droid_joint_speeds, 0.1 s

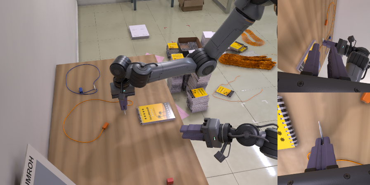R joints 20 17 16 77 44 -105 57, 477 -518 32, 0 0 -100, 86 -51 0, 3. L joints 39 16 -80 92 -5 -17 -46, 455 -204 110, 40 -85 -34, 15 -31 94, 20. Torso joints 449. Base. Camera 990 135 830, -51 -55 -66, -73 69 -1

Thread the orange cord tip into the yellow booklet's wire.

[-0.11, 0.00, 0.27, 0.12, -0.33, 0.00, -0.60, 0.99, 0.00, 0.00, 0.00, 0.00, 0.00, 0.00, 0.00, 0.78, 0.000, 0.000, 0.000, 0.00]
